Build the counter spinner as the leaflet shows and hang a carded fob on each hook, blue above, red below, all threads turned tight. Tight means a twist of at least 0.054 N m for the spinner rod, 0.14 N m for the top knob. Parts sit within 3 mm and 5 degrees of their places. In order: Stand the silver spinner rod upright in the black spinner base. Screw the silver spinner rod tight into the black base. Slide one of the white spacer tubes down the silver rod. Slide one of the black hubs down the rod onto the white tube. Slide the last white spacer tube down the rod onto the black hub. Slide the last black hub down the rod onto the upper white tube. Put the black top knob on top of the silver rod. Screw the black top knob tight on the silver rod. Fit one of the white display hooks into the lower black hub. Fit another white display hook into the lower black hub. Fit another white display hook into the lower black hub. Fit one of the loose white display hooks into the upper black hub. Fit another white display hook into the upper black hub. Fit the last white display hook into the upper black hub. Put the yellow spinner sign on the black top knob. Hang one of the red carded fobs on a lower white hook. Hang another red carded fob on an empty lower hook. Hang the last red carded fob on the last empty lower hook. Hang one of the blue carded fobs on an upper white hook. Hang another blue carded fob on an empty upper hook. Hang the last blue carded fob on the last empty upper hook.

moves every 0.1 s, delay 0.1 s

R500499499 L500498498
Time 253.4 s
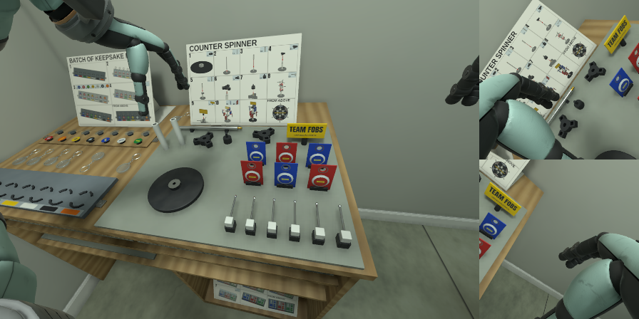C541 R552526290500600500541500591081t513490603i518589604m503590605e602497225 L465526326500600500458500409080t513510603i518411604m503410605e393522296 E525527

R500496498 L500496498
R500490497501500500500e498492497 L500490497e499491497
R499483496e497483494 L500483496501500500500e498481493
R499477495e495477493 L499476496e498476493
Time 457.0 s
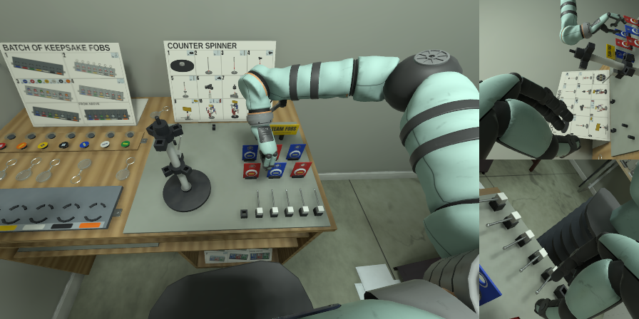C552 R522605329495600499534501406014t513521604i513558606m506537562e575537320 L396558289510580559421543455014t512474605i520447606m506447605e375586207 E490548

R536509489495468508500
R535509489494468507500
R535510488493468506500
R535510486492468506500
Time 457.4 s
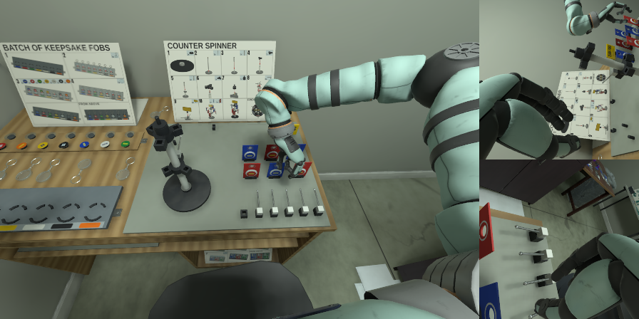C552 R537609324487598486574500433014t513521604i513558606m506537562e582534317 L396558289510580559421543455014t512474605i520447606m506447605e375586207 E490548

R534510484491468505500
R532510482491468504500
R531509479491469503500
R529509477491470502500
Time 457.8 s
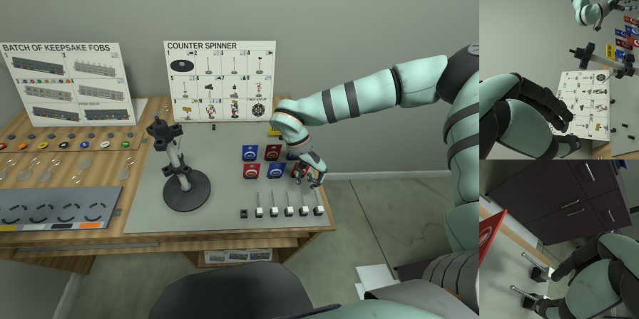C552 R551614316492594467597500475014t513521604i513558606m506537562e587530315 L396558289510580559421543455014t512474605i520447606m506447605e375586207 E490548

R523507480493475501500
R516505485495482500500
R509502491497491500500
hold
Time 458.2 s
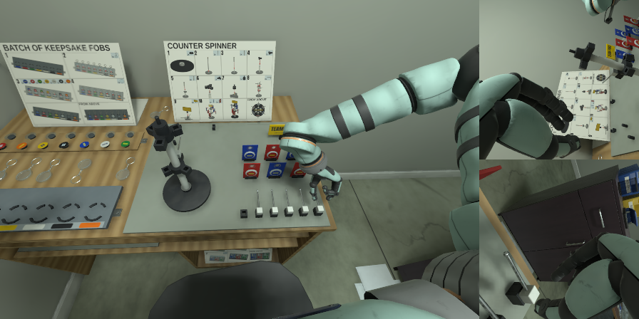C552 R559616309501591458600500503014t513521604i513558606m506537562e589529314 L396558289510580559421543455014t512474605i520447606m506447605e375586207 E490548

hold
hold
R501509497500500499500
R502518494
R502519492
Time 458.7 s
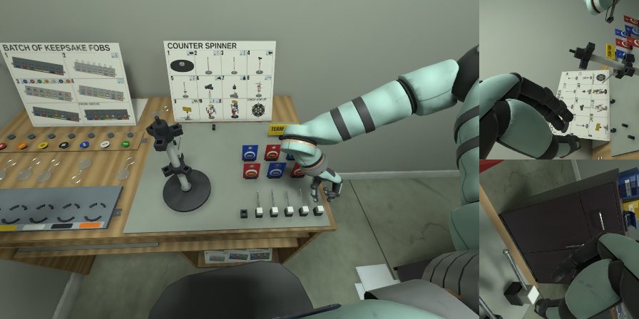C552 R559619308502591458600499503014t513521604i513558606m506537562e588532315 L396558289510580559421543455014t512474605i520447606m506447605e375586207 E490548

R502516493
R502509495
hold
hold
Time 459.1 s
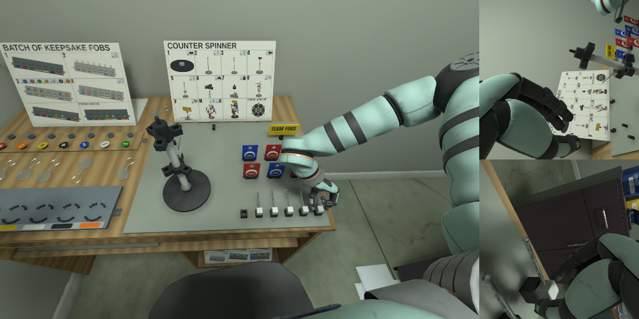C552 R559625306502591458600499503014t513521604i513558606m506537562e588536315 L396558289510580559421543455014t512474605i520447606m506447605e375586207 E490548

hold
Rt500505500i500494500
R500498499500499501500
Rt500505500i500493500
Rt500504500i500493500
